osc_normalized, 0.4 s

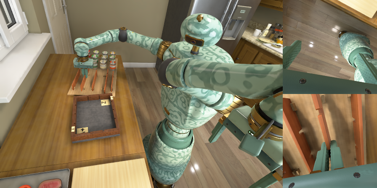R 580 -404 58, 0 0 -100, 95 -32 0, 5. L 349 451 338, 0 0 -100, 0 -100 0, 110. Base. Camera 651 509 649, -39 -68 -63, -91 40 13

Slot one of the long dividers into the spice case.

[0.051, 0.464, 0.224, -0.013, -0.005, 0.070, 1.00, 0.000, 0.000, 0.000, 0.000, 0.000, 0.000, -1.00, 0.000, 0.000, 0.000]
